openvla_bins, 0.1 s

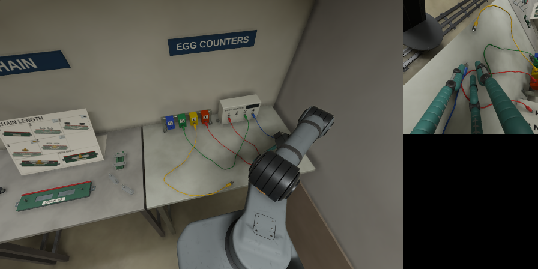R 299 143 986, -68 56 48, -71 -32 -63, 33. Base. Camera 913, 0 -63 -78

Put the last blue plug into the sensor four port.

120 135 129 128 126 125 60 128 128 128
